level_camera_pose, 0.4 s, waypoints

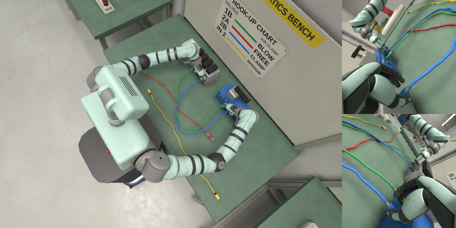R 383 1101 400, 8 99 12, -58 -5 81, 27, tips 13 19 104, 20 59 105, 5 58 105. L 226 1101 623, 14 99 3, -59 6 80, 26, tips 13 -20 105, 20 -59 105, 5 -59 105. Base. Camera 1183, 4 95 32, 100 -4 0
R596775350508599512442495581027t500500500i500500500m500500500 L556775406514599503441506580026t500500500i500500500m500500500 B500500500

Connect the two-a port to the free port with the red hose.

R589770342524594523471484594027i500501500m499500500 L528770416530594513416520551026m500499500
